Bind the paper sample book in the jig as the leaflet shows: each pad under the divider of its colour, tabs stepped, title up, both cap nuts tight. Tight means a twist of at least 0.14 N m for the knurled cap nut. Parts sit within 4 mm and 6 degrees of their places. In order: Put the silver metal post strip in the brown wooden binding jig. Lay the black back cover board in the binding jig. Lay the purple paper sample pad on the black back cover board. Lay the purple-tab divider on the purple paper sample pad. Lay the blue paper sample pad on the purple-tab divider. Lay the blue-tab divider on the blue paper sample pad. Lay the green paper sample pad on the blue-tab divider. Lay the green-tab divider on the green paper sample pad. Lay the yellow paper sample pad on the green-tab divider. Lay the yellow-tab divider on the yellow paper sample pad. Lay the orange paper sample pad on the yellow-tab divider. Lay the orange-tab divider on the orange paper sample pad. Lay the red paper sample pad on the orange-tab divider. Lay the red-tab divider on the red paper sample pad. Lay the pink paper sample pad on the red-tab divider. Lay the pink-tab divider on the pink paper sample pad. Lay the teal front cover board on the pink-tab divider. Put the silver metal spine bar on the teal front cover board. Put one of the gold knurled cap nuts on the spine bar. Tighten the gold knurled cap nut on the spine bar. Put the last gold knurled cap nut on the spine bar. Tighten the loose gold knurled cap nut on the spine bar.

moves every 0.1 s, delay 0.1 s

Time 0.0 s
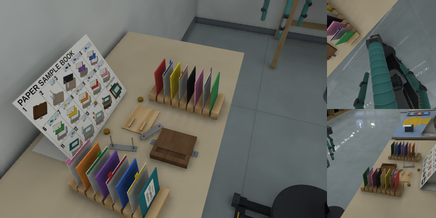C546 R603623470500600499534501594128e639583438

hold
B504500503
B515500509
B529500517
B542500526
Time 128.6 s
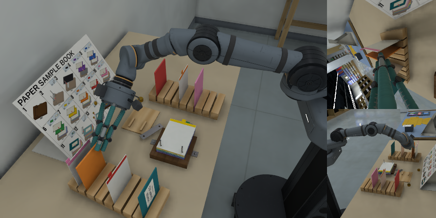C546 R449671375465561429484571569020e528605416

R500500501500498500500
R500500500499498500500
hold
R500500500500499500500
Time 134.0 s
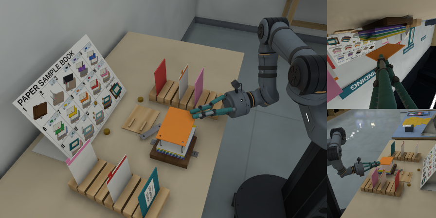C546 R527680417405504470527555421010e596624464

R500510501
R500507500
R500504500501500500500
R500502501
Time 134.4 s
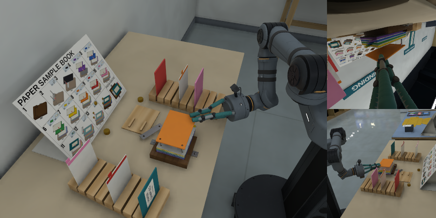C546 R527684417404505471527555421010e596628464

R499501500
R499501499
R500501498
R502501499
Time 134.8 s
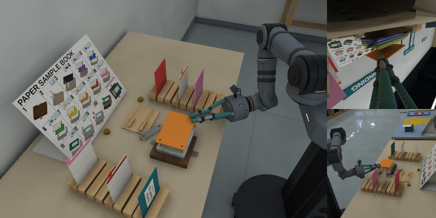C546 R527685417404505471527555421010e596628464

R502500500501500499500
R501500502
R499501501500500500500
hold
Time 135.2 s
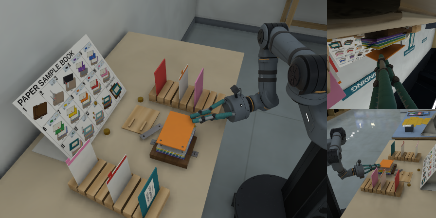C546 R527685417404506471527556421010e597628464

R500503500501500500500
R500505500502500499500
R500505499504500499500
R500504499505500498500e498494494
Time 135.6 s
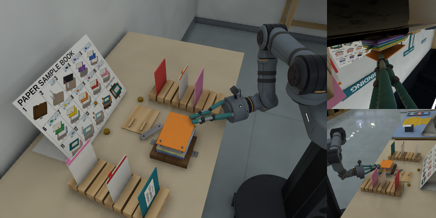C546 R527687417404507471527557422010e596629464

R500503499504500498500
R500502499504500498510
R500501500502500499506
hold
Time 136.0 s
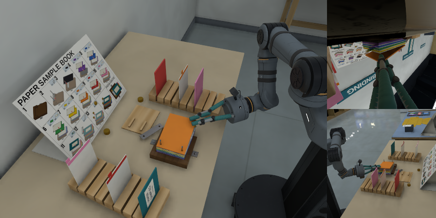C546 R527688416405511472529561426011e595626462

hold
hold
hold
R504500505
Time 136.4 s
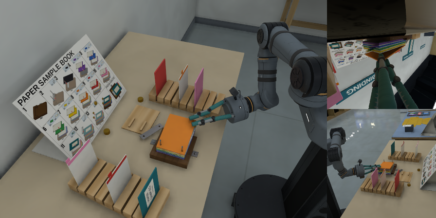C546 R527688417405512472529561426016e595626462

R510500510
R516500513
R519498513500500500507
R518486512502499501500
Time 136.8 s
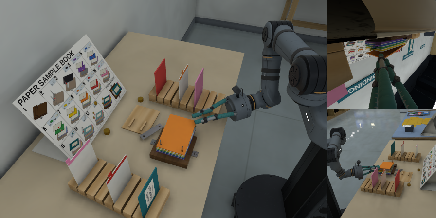C546 R531688420405511472529561426016e602626464

R514473510504496501500e517470512
R506464512509490502500
R499459518514484504500
R496457520517481505500
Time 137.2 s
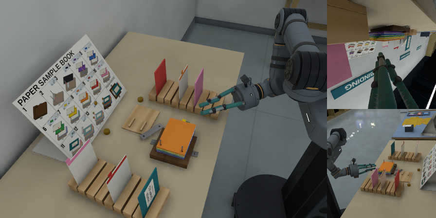C546 R537678425406512467532567433023e609613468

R495458521518481505500
R495462522518482506500
R495467525517482506500
R494473528517481506500
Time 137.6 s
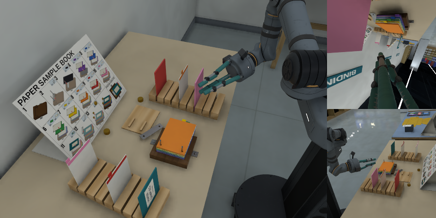C546 R535660434418519446543583464023e596588466

R494478530517481506500
R494482531517481506500
R494483531518482506500
R493483532518482506500
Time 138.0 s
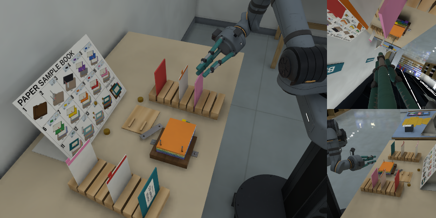C546 R533651447434530431542591500023e587579466

R493484532517482506500
R493485532517482505500
R494487532518482505500
R495493530518482506500
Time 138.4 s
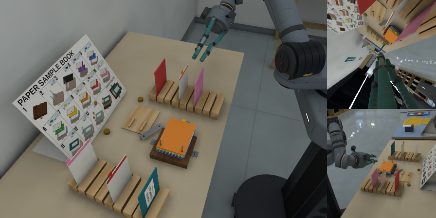C546 R531644461452546425531589534023e580576470

R495499529517482506500
R495507527517482505500
R495513526518482505500
R496519523518482505500
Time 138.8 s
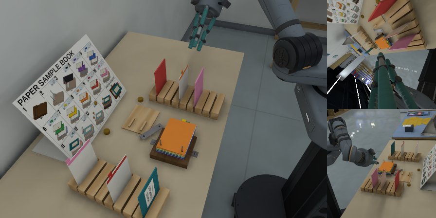C546 R529643474468562429511577563023e574576476

R496523521517483505500
R497526515514487504500
R497527509510491503500
R497525502506496501500
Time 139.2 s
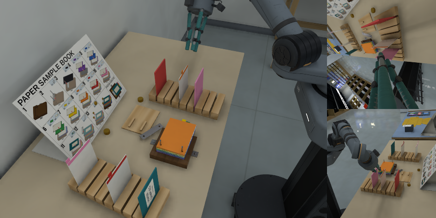C546 R527652482481577439488560579023e569580477

R498520498
R499511498501500500500
R500504499
R500500500e500502496
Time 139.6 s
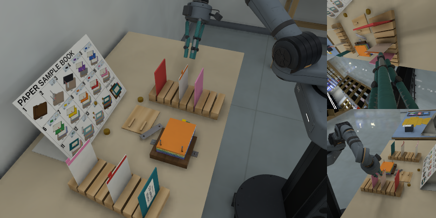C546 R527661483482579442484556581023e567583477

hold
hold
R499507496
R499513492500500501500
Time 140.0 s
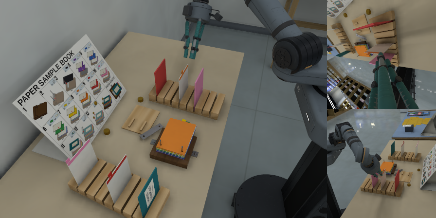C546 R527661482482580442484555582023e566584476

R497516488
R497516488
R497515489
R497512492500500500477
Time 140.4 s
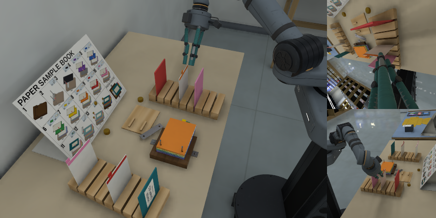C546 R526667478481579442484555582023e565586473

R497507495
hold
R499500501
hold
